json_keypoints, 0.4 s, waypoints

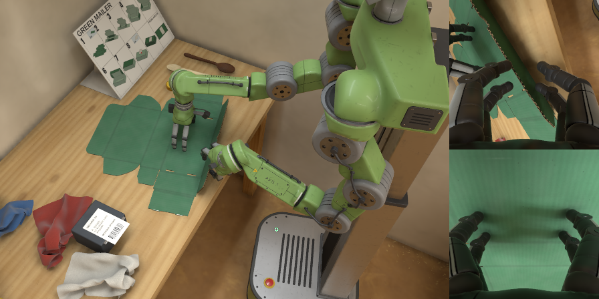R 544 -126 836, 4 0 -100, 0 100 0, 116, tips 19 -65 146, 18 67 146, -18 64 147, -18 -64 147. L 408 16 885, 36 -45 -81, -60 56 -58, 34, tips 18 25 147, 18 -25 147, -18 -25 147, -18 26 147. Base. Camera 232 900 2113, 10 -61 -79, -98 -19 2
{"right": {"points": [538.5, -125.6, 955.9, 543.3, -194.0, 836.1, 543.8, -57.6, 835.9], "thumb": [18.6, -65.1, 146.0], "index": [18.4, 67.3, 145.5], "middle": [-18.4, 63.5, 146.6], "ring": [-18.4, -64.0, 147.1]}, "left": {"points": [364.5, 70.9, 982.8, 391.4, 31.5, 869.4, 424.0, 1.1, 900.7], "thumb": [18.4, 25.3, 146.7], "index": [18.4, -25.2, 146.8], "middle": [-18.4, -24.8, 146.8], "ring": [-18.4, 26.3, 146.8]}, "base": [0.0, 0.0, 0.000]}

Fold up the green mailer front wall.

{"right": {"points": [534.9, -126.3, 941.0, 539.8, -186.9, 821.1, 539.3, -65.8, 821.0], "thumb": [18.7, -63.2, 147.4], "index": [18.4, 64.1, 147.0], "middle": [-18.4, 63.6, 146.6], "ring": [-18.4, -63.1, 147.3]}, "left": {"points": [360.8, 101.6, 973.2, 392.2, 54.3, 864.1, 421.4, 24.6, 898.8], "index": [18.4, -25.1, 147.0], "middle": [-18.4, -25.1, 147.0], "ring": [-18.4, 25.6, 146.6]}, "base": [-0.2, 0.1, 0.000]}
